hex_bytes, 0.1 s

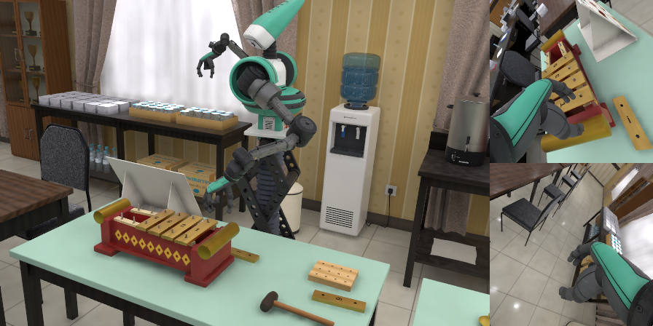R -203 301 2504, -1 100 0, -87 -1 49, 54, tips 15 12 125, 24 81 125, 7 81 126, -10 40 66, -21 39 59. L -66 651 1483, 8 100 -5, 95 -9 -31, 53, tips 15 -13 125, 24 -80 126, 6 -81 126, -10 -40 66, -21 -39 60. Base. Camera 867, 1 30 95, 100 -4 0

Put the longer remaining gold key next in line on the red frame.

80080080080080080071F80080080080080080080080080080080080080080080080080080080080080072880080080080080080080080080080080080080080080072982A833
